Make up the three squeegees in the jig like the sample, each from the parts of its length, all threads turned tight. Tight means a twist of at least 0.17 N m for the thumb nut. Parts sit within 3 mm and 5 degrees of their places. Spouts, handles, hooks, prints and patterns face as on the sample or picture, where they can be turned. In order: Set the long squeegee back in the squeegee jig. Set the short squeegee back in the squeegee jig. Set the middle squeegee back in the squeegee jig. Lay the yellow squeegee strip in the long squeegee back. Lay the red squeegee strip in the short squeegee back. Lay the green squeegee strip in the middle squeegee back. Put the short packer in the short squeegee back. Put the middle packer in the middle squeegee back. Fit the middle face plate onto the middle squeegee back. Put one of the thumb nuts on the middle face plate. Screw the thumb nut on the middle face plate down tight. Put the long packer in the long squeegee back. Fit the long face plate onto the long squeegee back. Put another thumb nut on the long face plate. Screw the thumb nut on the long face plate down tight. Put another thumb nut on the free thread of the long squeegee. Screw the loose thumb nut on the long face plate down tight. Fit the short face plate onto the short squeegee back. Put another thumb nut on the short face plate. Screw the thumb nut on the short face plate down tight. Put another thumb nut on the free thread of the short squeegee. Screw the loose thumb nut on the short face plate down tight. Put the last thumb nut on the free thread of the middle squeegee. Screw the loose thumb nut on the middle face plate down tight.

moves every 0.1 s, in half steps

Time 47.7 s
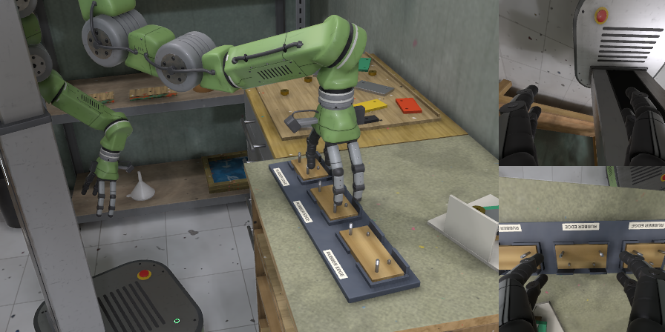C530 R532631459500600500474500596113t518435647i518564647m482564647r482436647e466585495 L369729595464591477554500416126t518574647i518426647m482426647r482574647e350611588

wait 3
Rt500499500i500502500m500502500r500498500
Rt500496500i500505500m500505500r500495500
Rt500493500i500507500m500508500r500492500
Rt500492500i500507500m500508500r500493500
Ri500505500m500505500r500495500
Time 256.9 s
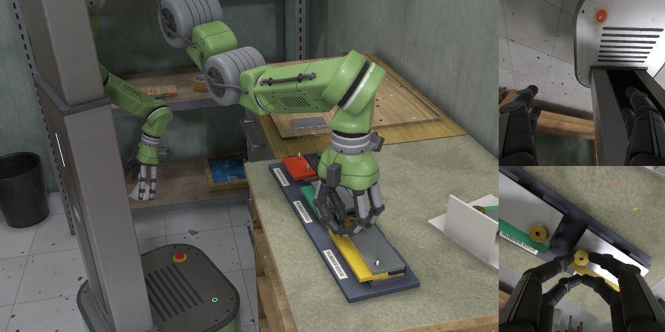C530 R533637430500600500567500426017t518483647i518517646m482506643r482493643e488592490 L397729616464591478553500415126t518574647i518426647m482426647r482574647e374615608

R490498516500614500500
R495498514500596500500
R497498511500570500500
R499500507500538500500
hold
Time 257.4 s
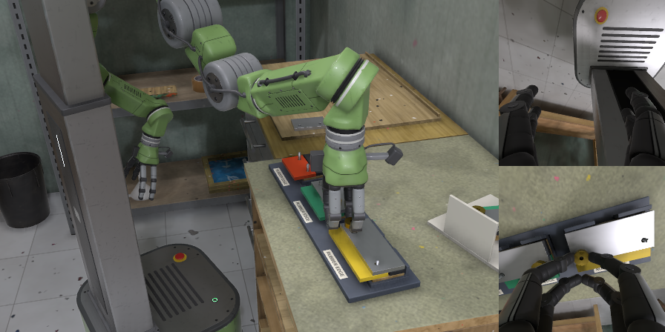C530 R532637433500600500500500400017t518483647i518517646m482506643r482493643e487595492 L397729616464591478553500415126t518574647i518426647m482426647r482574647e374615608

R499498501500502500500
hold
Rt500507497i499491497m500497499r500503499
R499498501500498500500t500503499i500497499m500499500r500501500
R499498501500496500500t500499500i500501500m500501500r500499500
R499498501500492500500t500499500i500501500r500499500
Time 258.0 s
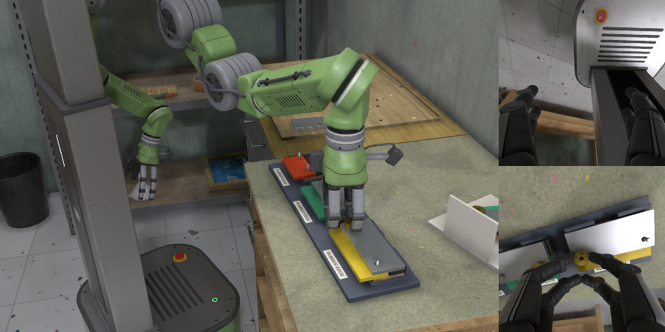C530 R532637433500600500501500400019t518482647i518518646m482506643r482492644e487595492 L397729616464591478553500415126t518574647i518426647m482426647r482574647e374615608

R499498499500486500500t500498500i500502500m500502500r500498500
R500496497500470500500t500498500i500502500m500503500r500497500
R501494493500450500500t500496500i500504500m500504500r500496500
R504494490499422499500i500503500
R505496489499400499500t500499500i500501500m500508502r500493502
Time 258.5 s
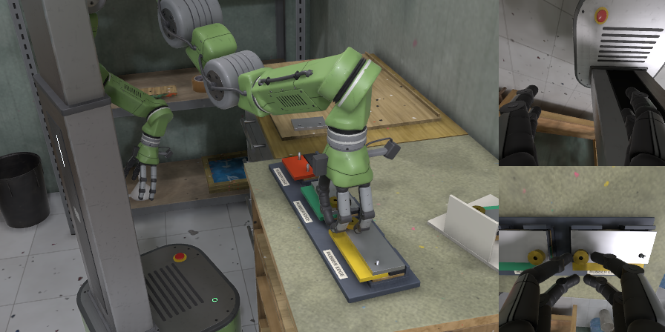C530 R533636431500600500537500407027t518478647i518522647m482510643r482488644e488593490 L397729616464591478553500415126t518574647i518426647m482426647r482574647e374615608

R508498488500390500500m500509503r500492502
R510498490500388500500m500509503r500493502
R513496493500386500500r500495502
R515496495499386499500t501500500m500503501r500497501
R517498500499386499500m500502500
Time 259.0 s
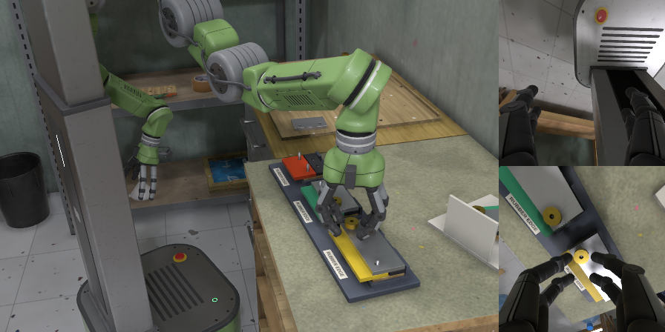C530 R536636428500600500598500481027t518479647i518521646m482520646r482480646e490589488 L397729616464591478553500415126t518574647i518426647m482426647r482574647e374615608

R516498504499386499500
R516496507500386500500m500501500
R514498511500386500500e507480504 Le497500503
R513498512500386500500
R510498515499388499500
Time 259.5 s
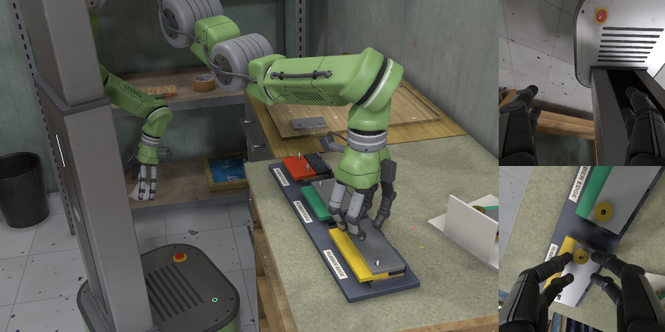C530 R540636430500600501567500574027t519479647i518521646m482521646r482479646e492584489 L397729616464591478553500415126t518574647i518426647m482426647r482574647e374615608

R506498517499388499500
R503500520500386500500
R500498520500386500500
R496496518500386500500
R492498517500386500500
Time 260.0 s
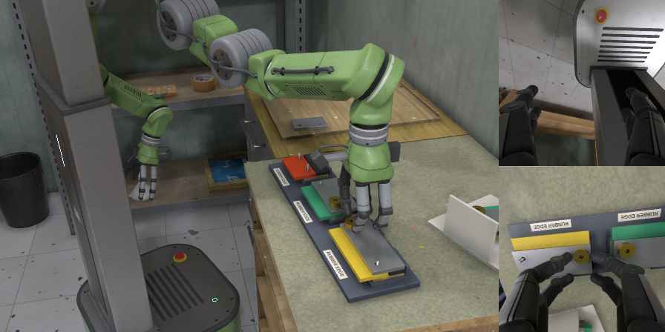C530 R541636434500600500473500596027t519479647i518521646m482521646r482479646e491583492 L397729616464591478553500415126t518574647i518426647m482426647r482574647e374615608

R490498516500388500500
R486498514500386500500
R483498512499386499500
R482500508500386500500
R482498505500388500500
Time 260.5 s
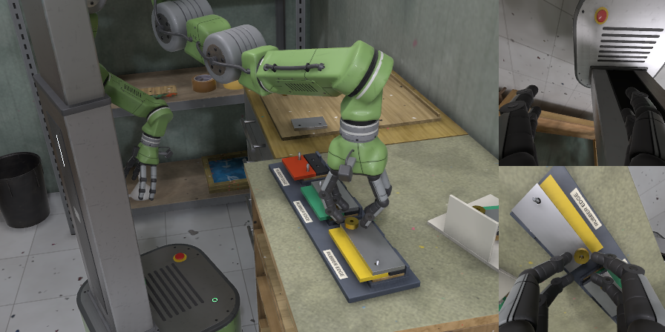C530 R538636437500600500404500528027t519479647i518521646m482521646r482479646e488582496 L397729616464591478553500415126t518574647i518426647m482426647r482574647e374615608

R482498502500386500500
R482500499500386500500
R483500495500386500500
R486500492500390500500
R488500492500408500500
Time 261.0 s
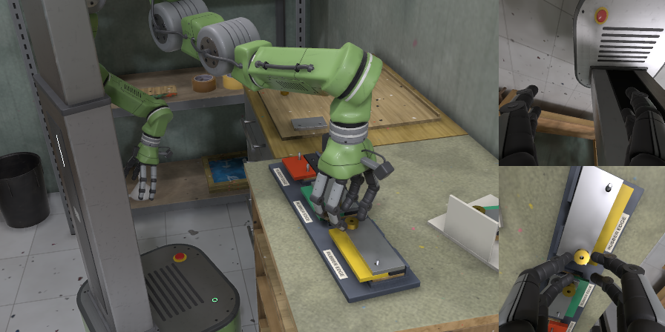C530 R534636436500600500425500433027t519479647i518521646m482521646r482479646e486579496 L397729616464591478553500415126t518574647i518426647m482426647r482574647e374615608

R491502495500434500500
R496500496500464500500
hold
R499498501
R499500504500500500500
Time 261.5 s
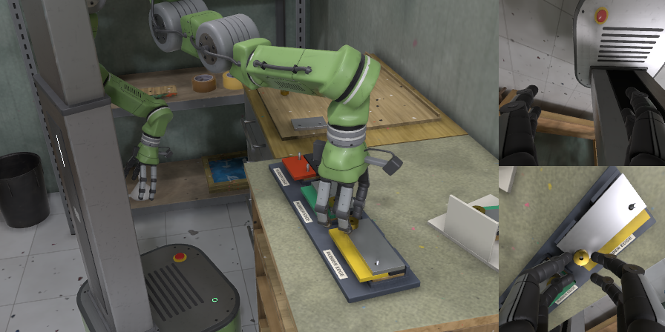C530 R533636435500600500450500414027t519479647i518521646m482521646r482479646e485577496 L397729616464591478553500415126t518574647i518426647m482426647r482574647e374615608

hold
Rt500504499i500497500m500498500r500502500
Rt500506499i500495500m500496500r500505500
R499496501499502499500t500506500m500496500
R499496501499506499500t500502500i500499500m500496500r500505500
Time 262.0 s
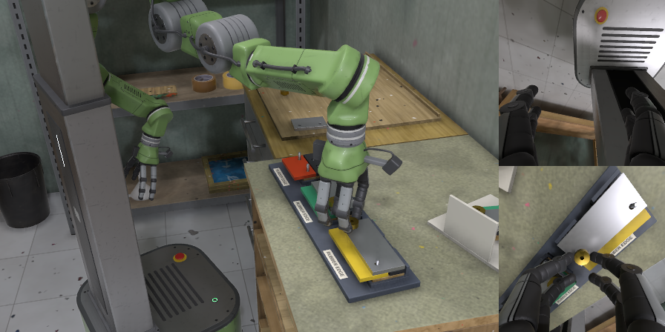C530 R533636435500600500449500414021t519482647i518519647m482518646r482483646e485577496 L397729616464591478553500415126t518574647i518426647m482426647r482574647e374615608

R500498503500510500500t500499500i500501500m500496500r500505500
R502498504500526500500m500496500
R504498507500548500500t500502499i500498499m500499500r500501500
R507498510500578500500t500506498i500492497m500496498r500504498
R512498511500602500500t500509497i500487496m500492496r500509496
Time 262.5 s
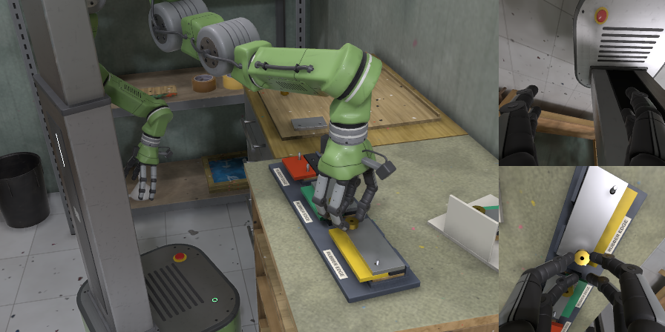C530 R534636436500600500423500436020t519483646i518519646m482514646r482487646e486579496 L397729616464591478553500415126t518574647i518426647m482426647r482574647e374615608

R514500508500616500500t500510496i500486495m500489495r500511495
R517498505500620500500t500510497e511508497
R517498502500620500500
R516498498500620500500m500496499
R515498495500620500500
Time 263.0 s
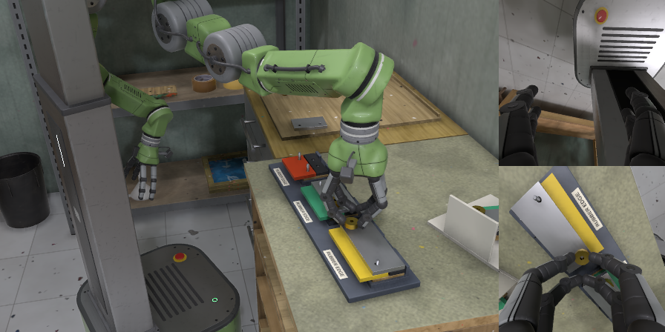C530 R538636437500600500406500535017t519484646i518517646m482507643r482494643e489582495 L397729616464591478553500415126t518574647i518426647m482426647r482574647e374615608

R514498491500620500500
R511498488500620500500
R508498486500622500500
R504498484500620500500
R501498484500620500500
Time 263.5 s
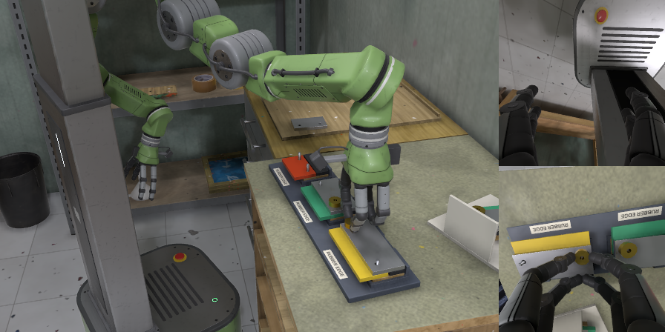C530 R541636433500600500496500600017t519484647i518517646m482507643r482494643e492584491 L397729616464591478553500415126t518574647i518426647m482426647r482574647e374615608

R497498486499620499500
R494498486499620499500
R490498488500620500500
R488500489500620500500
R486500492500620500500
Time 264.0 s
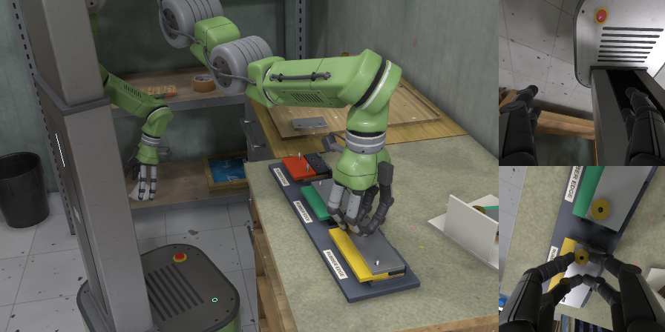C530 R539637429500600500586500551017t519484647i518517646m482507643r482494643e492586489 L397729616464591478553500415126t518574647i518426647m482426647r482574647e374615608

R483498495500620500500
R482498499500620500500
R482498502500620500500
R483500506500620500500
R485500510500620500500
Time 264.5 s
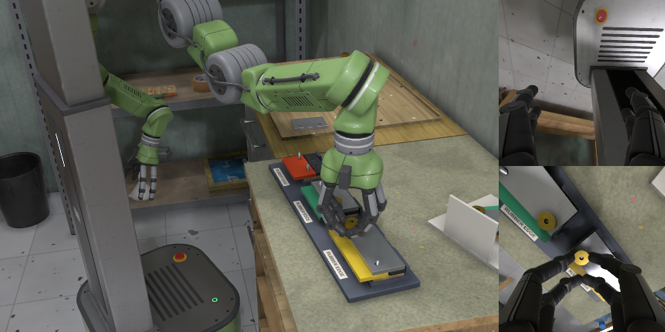C530 R534637429500600500586500449017t519484647i518517646m482507643r482494643e489590489 L397729616464591478553500415126t518574647i518426647m482426647r482574647e374615608

R486498514500620500500
R489500514500616500500
R493500513500598500500
R495498511500572500500
R497498506500538500500
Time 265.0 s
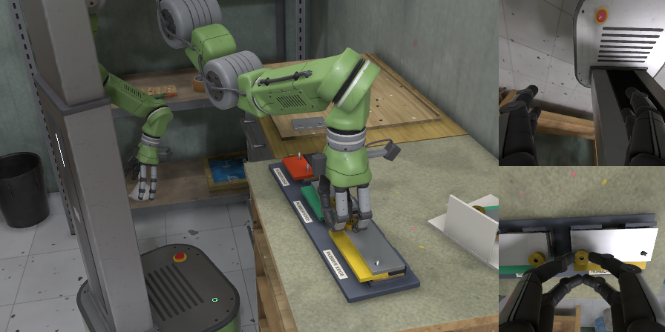C530 R532637432500600500520500402017t519484647i518517646m482507643r482494643e488594491 L397729616464591478553500415126t518574647i518426647m482426647r482574647e374615608

R500500503
R499498501500502500500
hold
hold
R499498501500498500500t500508497i500491498m500497499r500503499
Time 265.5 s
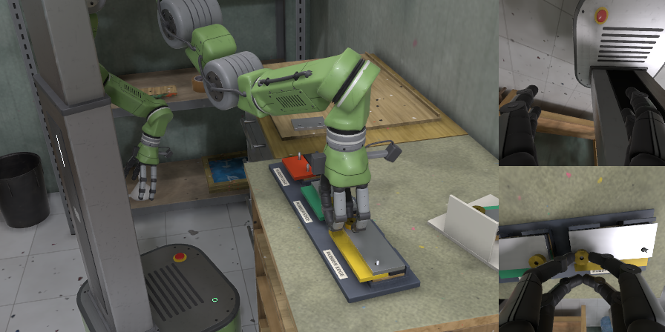C530 R532637432500600500518500402017t519484647i518517646m482507643r482494643e488594491 L397729616464591478553500415126t518574647i518426647m482426647r482574647e374615608

R499498501499496499500t500503499i500497499m500499500r500501500
R500498500499492499500t500499500i500501500m500501500r500499500
R501498499500486500500t500498500m500501500r500499500
R501496496500470500500t500498500i500502500m500502500r500498500
R501494493500450500500t500498500i500502500m500503500r500497500
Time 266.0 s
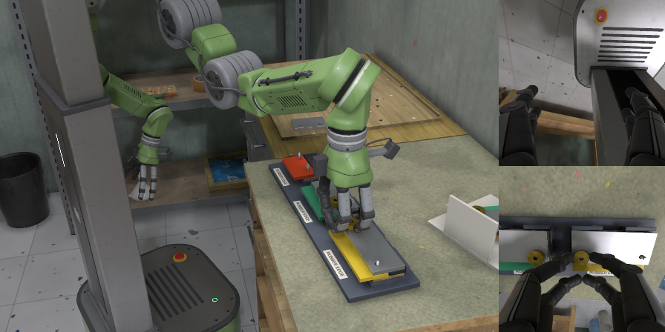C530 R533636431500600500534500406022t519481647i518519646m482509644r482492643e488594491 L397729616464591478553500415126t518574647i518426647m482426647r482574647e374615608

R503494491499424501500t500496500i500504500m500504500r500496500
R507496490499402501500t500497500i500502500
R511498491500390500500i500500499m500503500r500497500
R514498491501386499500t500500499i500499500m500506502r500493502
R515498495499388499500m500507502r500492502
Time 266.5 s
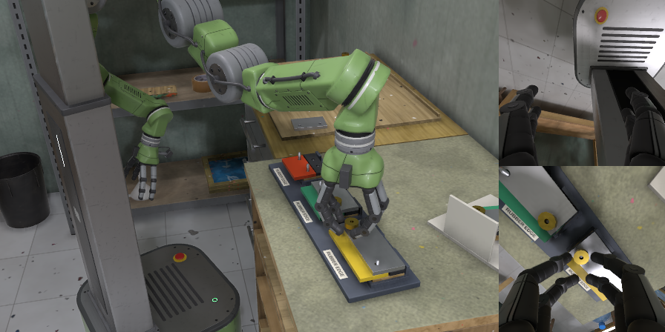C530 R535636428500600501595500469027t519478647i518521646m482514644r482486644e490589488 L397729616464591478553500415126t518574647i518426647m482426647r482574647e374615608

R516498498499388499500t500501500m500507503r500492503
R516498504500388500500
R516498507500388500500m500503501r500497501e507478501 Le501500499
R514498511499388499500i500501500m500502500
R512498514499388499500
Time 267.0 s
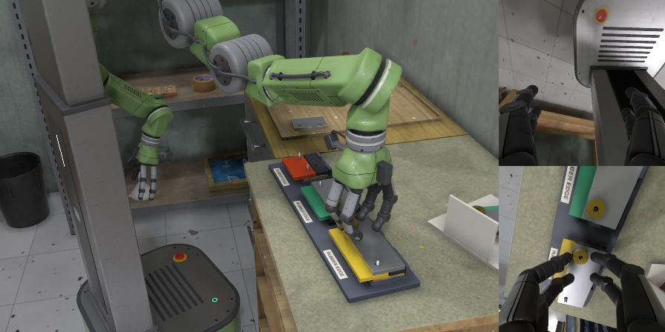C530 R540636429500600500577500563026t519479647i518521646m482520646r482480646e492585489 L397729616464591478553500415126t518574647i518426647m482426647r482574647e374615607

R509498514500388500500r500499500
R507498515500388500500
R506498517500386500500
R502498518500386500500
R496498518499386499500
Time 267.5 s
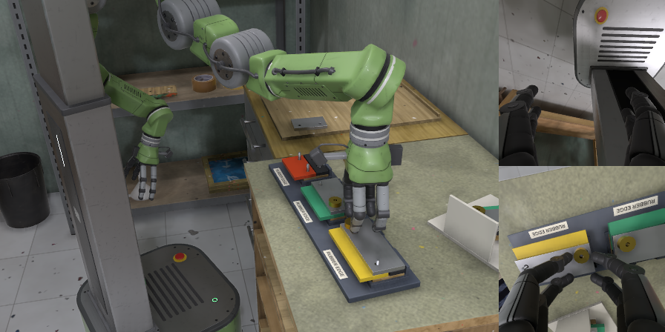C530 R541636433500600500488500599027t519479647i518522646m482521646r482479646e492583491 L397729616464591478553500415126t518574647i518426647m482426647r482574647e374615608

R493498519499388499500
R489500517500388500500
R489502514500392500500
R489502512500410500500
R490502507500434500500
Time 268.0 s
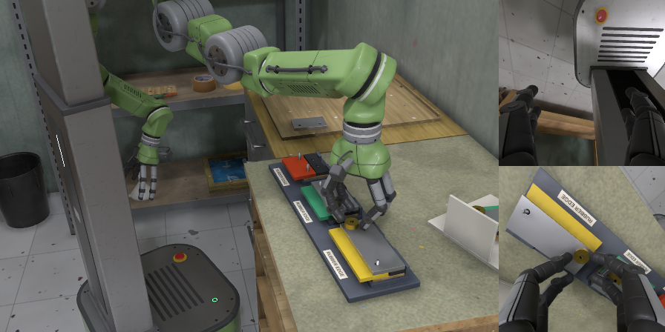C530 R539636437500600500415500552027t519479647i518522646m482521646r482479646e489583495 L397729616464591478553500415126t518574647i518426647m482426647r482574647e374615608

R493500504500464500500
R496498502500486500500
hold
hold
Rt500503500i500498500m500498500r500503500
Rt500506500i500492500m500496500r500505500
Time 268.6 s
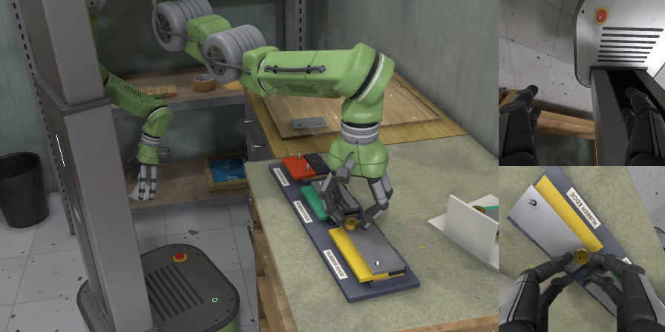C530 R538637437500600500409500542026t519479647i518521646m482521646r482479646e489582495 L397729616464591478553500415126t518574647i518426647m482426647r482574647e374615608

R500498500500502500500i500491500
Rt500506500i500495500m500496500r500505500
R500500500500506500500t500500499i500500499m500496500r500505500
R500500500500514500500i500500499m500496500
R501500499500530500500t500502499i500498499m500498500r500501500
